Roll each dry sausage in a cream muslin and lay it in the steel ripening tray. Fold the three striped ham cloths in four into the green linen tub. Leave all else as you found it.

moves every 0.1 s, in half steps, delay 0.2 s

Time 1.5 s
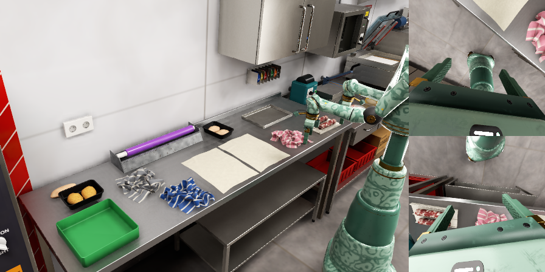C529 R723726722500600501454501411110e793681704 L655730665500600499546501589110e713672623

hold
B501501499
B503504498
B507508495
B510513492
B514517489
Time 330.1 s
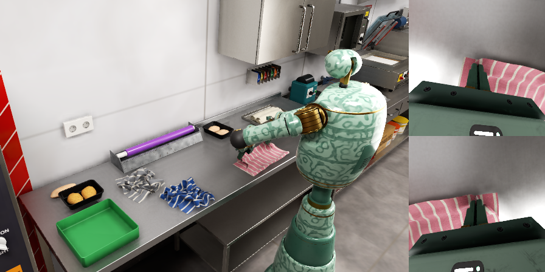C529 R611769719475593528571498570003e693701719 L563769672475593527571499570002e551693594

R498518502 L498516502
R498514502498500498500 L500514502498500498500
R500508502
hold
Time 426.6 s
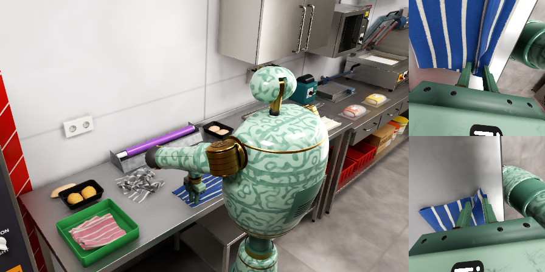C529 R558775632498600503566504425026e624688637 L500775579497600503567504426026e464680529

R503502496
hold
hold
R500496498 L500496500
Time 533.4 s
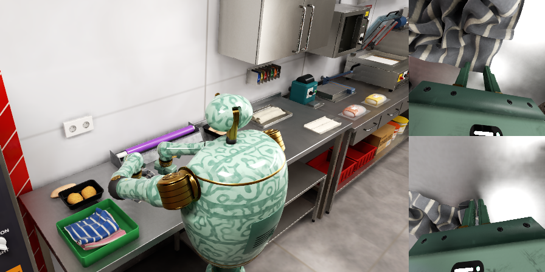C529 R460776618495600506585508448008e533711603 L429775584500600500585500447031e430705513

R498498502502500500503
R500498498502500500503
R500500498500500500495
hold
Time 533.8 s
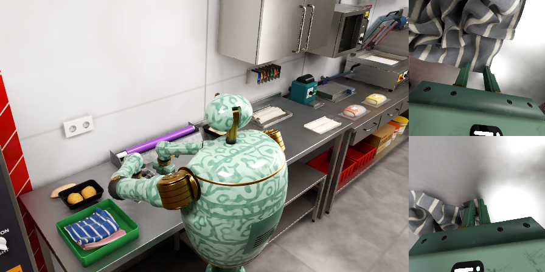C529 R458776619495600507585508448011e531710602 L429776584500600500585500447031e430705513

hold
hold
hold
R498498502
R495500503
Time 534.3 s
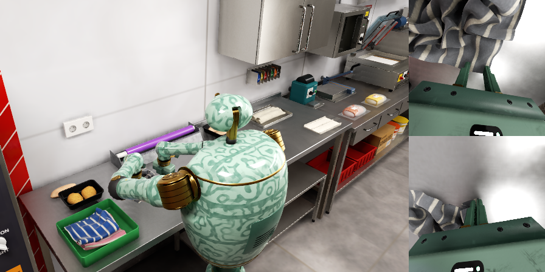C529 R458776619495600507585508448002e531710602 L429776584500600500585500447031e430705513

R495500503
R498502502
hold
R500500500
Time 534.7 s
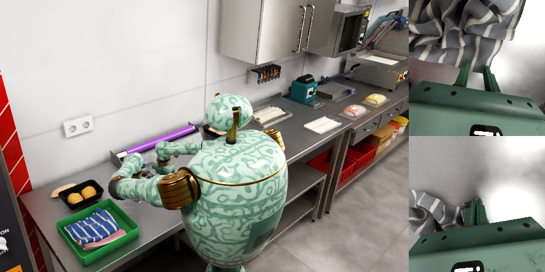C529 R457776620495600507585508448002e530710601 L429776584500600500585500447031e430705513

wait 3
R500502500 L500502498
R500504500 L500504498
R500504500 L500506500
R500504498 L502504500
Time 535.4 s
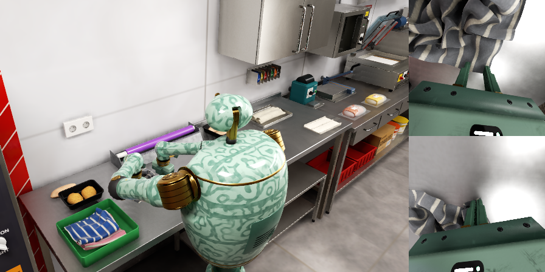C529 R457776620495600507585508448002e529710600 L429776584500600500585500447031e430705513

R500504498 L502504500
L500504500
R500506500 L500504500
L500504500
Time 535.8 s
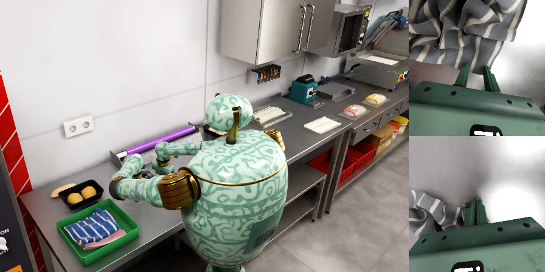C529 R457777620495600507585508448002e529710600 L429777584500600500585500447031e430705513

R502504498 L500506500
R500504500500500500507
R498504502
R495504503500500500505 L500504500
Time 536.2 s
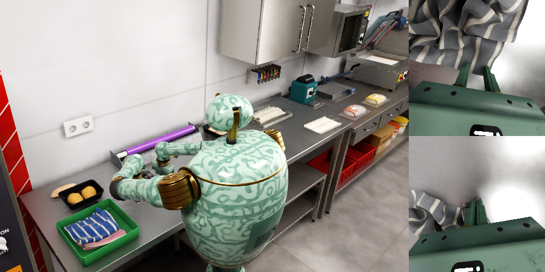C529 R457777620494600507585508448002e529710600 L429778584500600500585500447031e431705513

R493504505
R493504505500500500506
R493504505
R495504505502500500505
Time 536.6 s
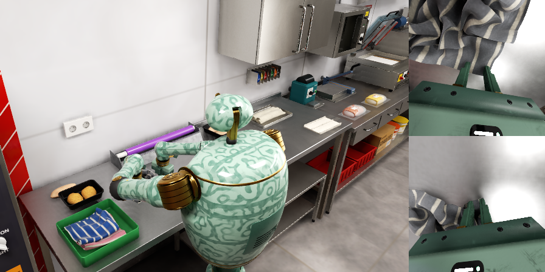C529 R456777620494600506585508448014e528709599 L429778584500600500585500447031e431705513

R495504505
R495504505502500500505
R495504505
R495504503
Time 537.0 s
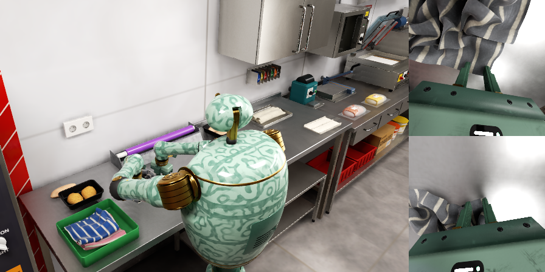C529 R455777621495600507585508449025e526708598 L429778584500600500585500447031e431705513

hold
hold
hold
hold
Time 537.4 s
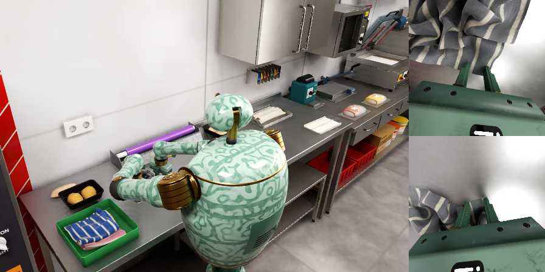C529 R454777621495600507585508449030e524707597 L429778584500600500585500447031e431705513

R500504500498500500500 L500506498
R500506500496500497500
R500506500495500495500
R500506500495500495500
R500506500495500495500
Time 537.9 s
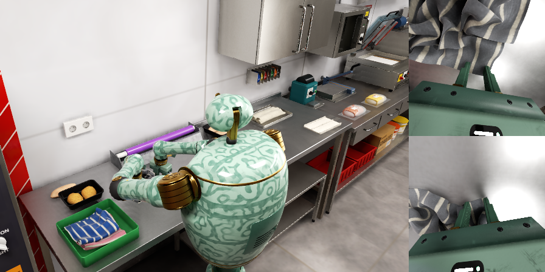C529 R454777621496600505585506448030e523707597 L429778584500600500585500447031e431705513

R500504502493500494500
hold
R500506500 L500508500
hold
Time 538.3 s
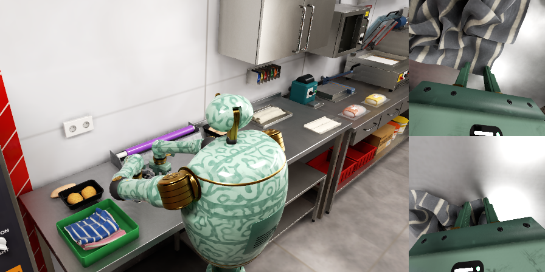C529 R454777622499600500586501448030e517703592 L429778584500600500585500447031e430706513

L500506498
hold
hold
R504506499498500500495 L500506500500500500496
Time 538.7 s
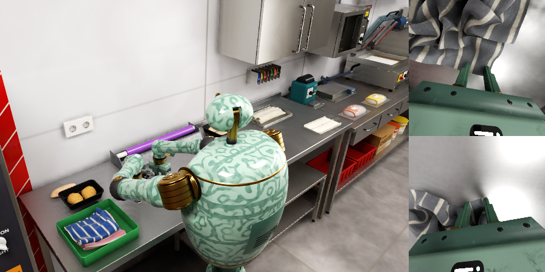C529 R453777622499600500586501448030e516701590 L429778584500600500585500447031e431706513

L500508500
hold
R504506499500500498500 L500506498
R502506500500500498497 L500506498500500500496
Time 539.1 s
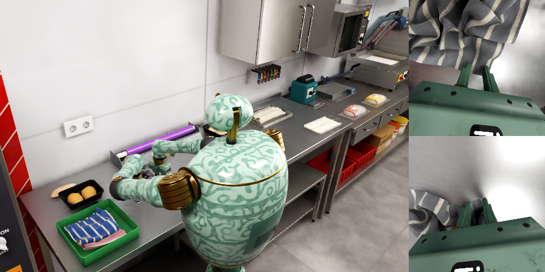C529 R453777622499600500586501448025e516702591 L429778584500600500585500447027e431706513

hold
R504506499
hold
R504506499500500498496 L500508500498500500495
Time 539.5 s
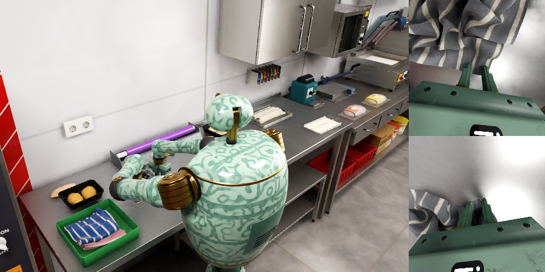C529 R453777622499600500586501448022e515701590 L429778584500600501585501447023e430706513

hold
hold
L500506500
R502508500498500498496 L500506498500500500496
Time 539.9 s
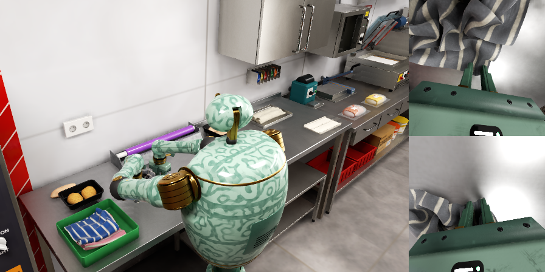C529 R453777622499600501586501448018e516702591 L429778584500600500585500447019e431705513

hold
R504506499 L498506498
hold
R504506499500500500496 L498508500500500500495
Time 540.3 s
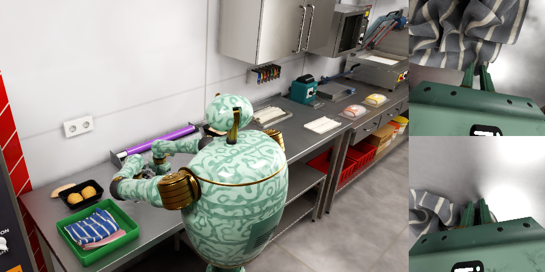C529 R453777622499600500586501448014e514700589 L429778584500600500584500446015e431706513

hold
hold
L498506498
R504506499498500498496 L498506498500498500497
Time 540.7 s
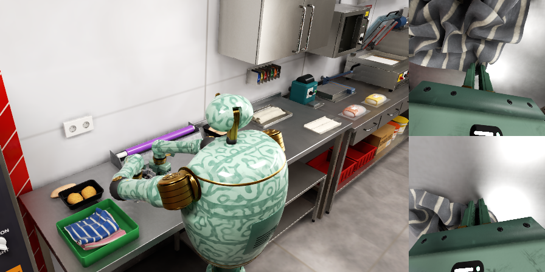C529 R453777622499600500586501448011e516702591 L429778584500600500584501446010e431706513

hold
R504508499500500498504
L500508500
R504506501500500498495 L500508500498500500495
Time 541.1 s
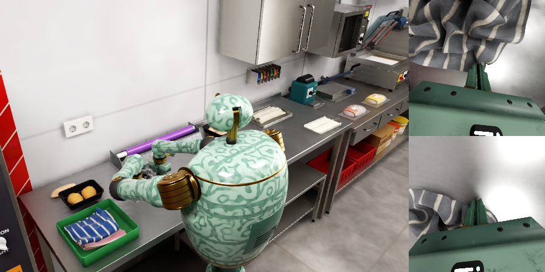C529 R453777622499600500586501448003e516702591 L429778584500600501585501447004e430706513

hold
hold
L500506498
hold
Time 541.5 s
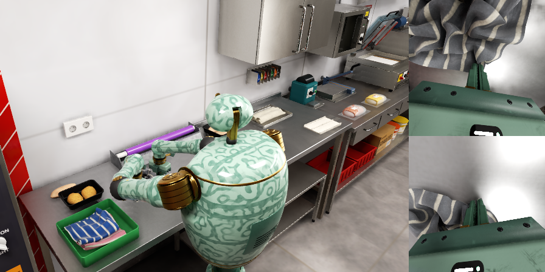C529 R453777622499600500586501448005e516701590 L429778584500600500585500447002e431705514

hold
hold
L500508500
hold
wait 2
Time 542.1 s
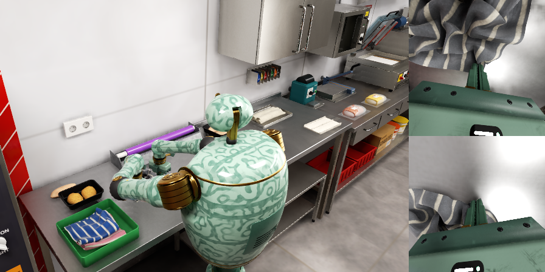C529 R453777622499600500586501448001e516701590 L429778584500600500585500447002e431705513

L500506498
hold
hold
R502496498 L500494498
R504484499500502500500 L501482496502502500500
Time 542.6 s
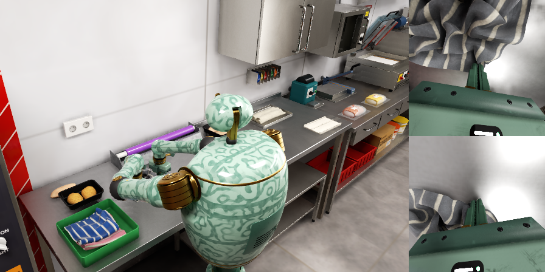C529 R453777622499600500586501448001e516701590 L429778584499600500585500447002e431706513

R506474501 L499472496
R508470500500502500500 L501468496
R506468499500504500500 L503466496500502500500
R506468501 L505466495
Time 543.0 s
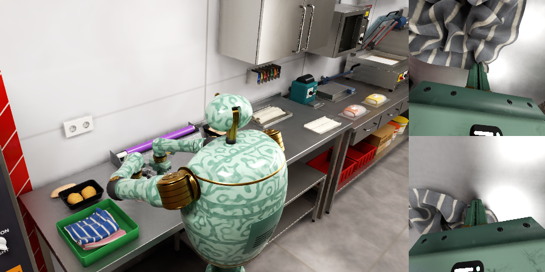C529 R454774622499600500585501448001e520704595 L429775583499600501584501446002e429704512

R510468502500504502500 L503466495502504500500
R514468503502506502500 L503468496502506502500
R520468504502506502500 L507468497502506502500
R522466503502506502500 L507466495500506502500
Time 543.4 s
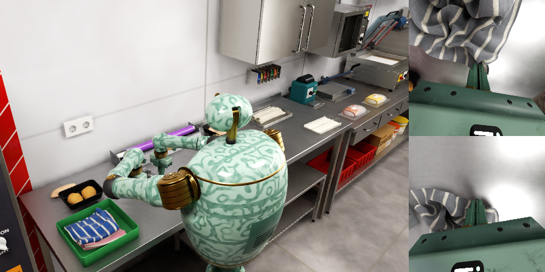C529 R455768622499600501584501446001e524704599 L429768583499600502584502445002e426701510

R527466506500506502500 L505466495500506502500
R531466507500506500500 L507466495502508502500
R537468508502508500500 L511468496502508502500
R540470506502508502500 L511468496502506502500
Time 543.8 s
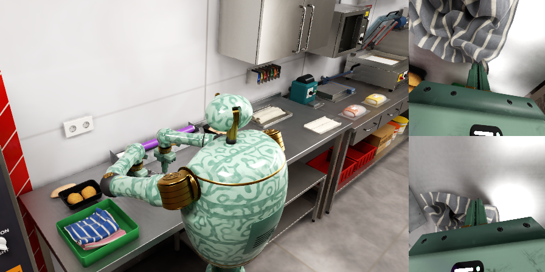C529 R460760623497600502581504441001e532705606 L430760582497600502581504441002e424698509

R540472506500508502500 L511470494502506502500
R540472506500506502500 L513474495502508500500
R540476504502506500500 L513476495502508500500
R542478503500506500500 L515478495500506500500
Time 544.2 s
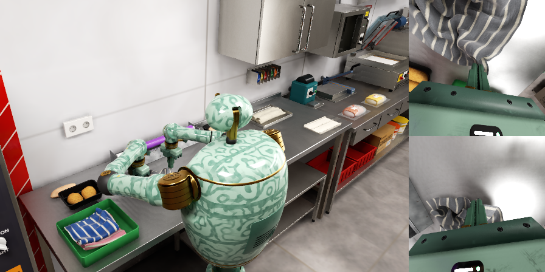C529 R468754625495600504578506437001e541705612 L433753581495600504577506437002e422695507

R545480501500506500500 L522478494500504502500
R547478502 L526478495500506500500
R547480500500504500500 L527478496500506500500
R547480500500506500500 L530480494500504500500
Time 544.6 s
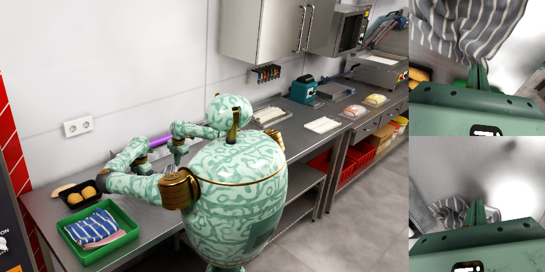C529 R477749625494600505575508434001e550705616 L436749580495600505575507434002e421693507

R549484498500506500500 L534484495500504500500
R552484497500504500500 L534484495500506500500
R550486494498504500500 L536486495500506500500
R550488496498506500500 L538488494502506500500
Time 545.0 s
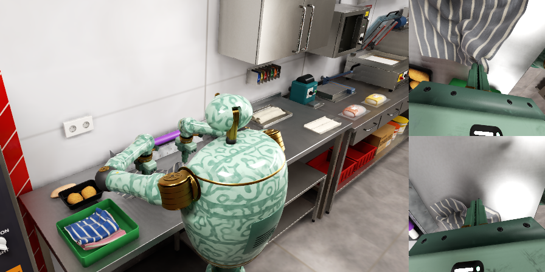C529 R487745625494600506573508432001e560703620 L442745579495600505572507431002e421691508

R548492496500506498500 L536492493
R548492494500504498500 L536492493500504500500
R547494491500504500500 L535494491498504500500
R546496493498502500500 L535496489498504500500
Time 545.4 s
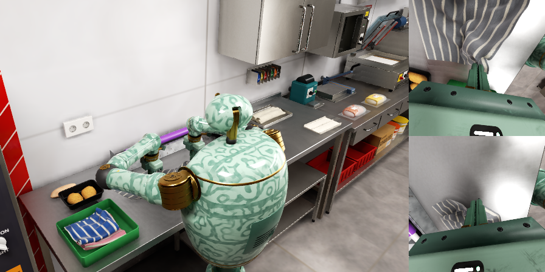C529 R497743624494600506570508429001e570701623 L450743578495600507570508429002e421689509

R547496491496502497500 L535498489
R545496491 L537496489498502498500
R545498491498502498500 L537496487
R543498491 L537498487498502498500
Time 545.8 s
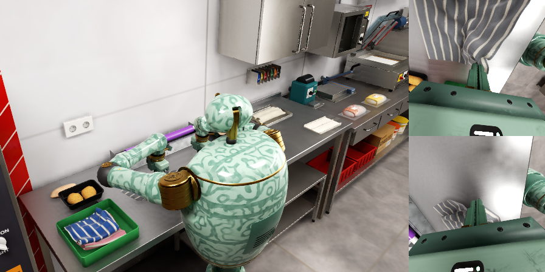C529 R507742623495600505569507428001e579699623 L457742576495600506568507428002e422688511

R543498489498502498500 L535498487
R541498488 L535498487498502500500
R541498488498502498500 L535498487498502500500
R539498488 L535498487496502497500
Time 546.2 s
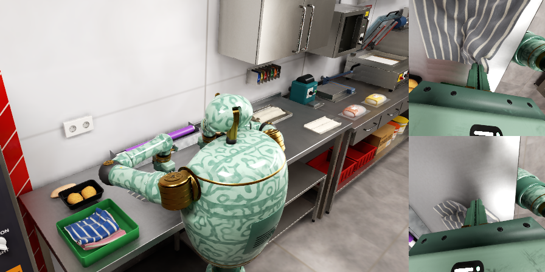C529 R516742621496600504568506427001e588697623 L465742574497600505568506427002e423687512

R537498489498502500500 L533498489
R535500489496502499500 L533498489
R535500489 L533500487
R533500489498500498500 L531500488498502500500
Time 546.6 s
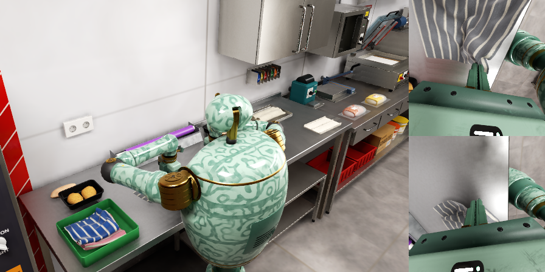C529 R524742619497600504568505426001e596695622 L472742572498600503567504426002e424686515

R529498490 L527500489
R527498489 L525498489
L516498493500500498500
R507500497498502498500
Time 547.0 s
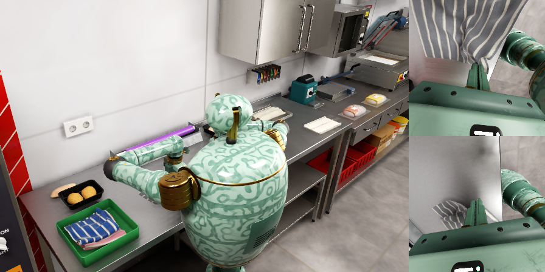C529 R530742617498600503568504426001e602693621 L477742570498600503567504426002e426686517

hold
L498500500
hold
hold
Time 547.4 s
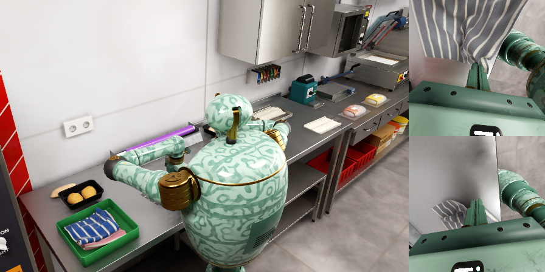C529 R532742616499600502567502426001e604692620 L479742569499600503567503426002e426686518

hold
R500496500 L500496500
R500490500e502490498 L500490500e502482502
R500480500e502476498 L500480500e502460502
R500468498e502464498 L500468498e502444500
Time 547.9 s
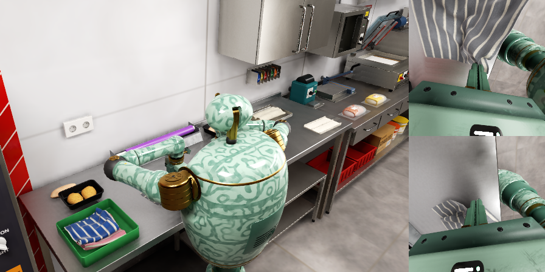C529 R532742616499600502567502426001e604692620 L479742569499600503567503426002e426685518

R500460498e502454498 L500460498e502438500
R500450498e502446498 L500450500e502430500
R500444500e502442500 L500444498e504426501
R500440500e502442500 L500438500e502424500
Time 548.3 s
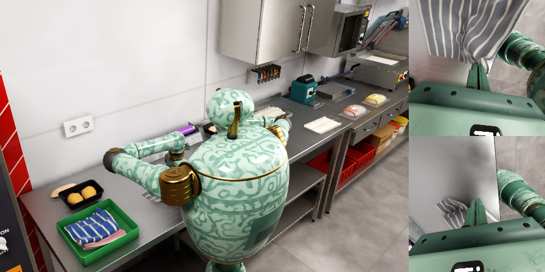C529 R532735616498600502567502426001e604686620 L479735569498600503567503425002e427675518

R500444498e502444500 L500444498e502432500
R500454498e502452498 L500454500e504444501
R500454498e502452498 L500454498e504446501
R500452500e502450498 L500452500e502444500
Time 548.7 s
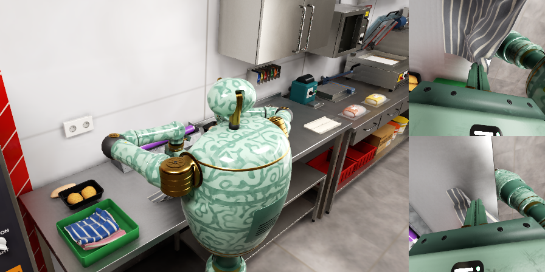C529 R532725616498600502567503426001e604674620 L479725569498600503567503425002e427660518

R500450500e502450498 L500452500e502442500
R500454500e502452498 L500454500e502444500
R500452498e502450498 L502452498e502444500
R500450498e502450500 L500450498e502444500
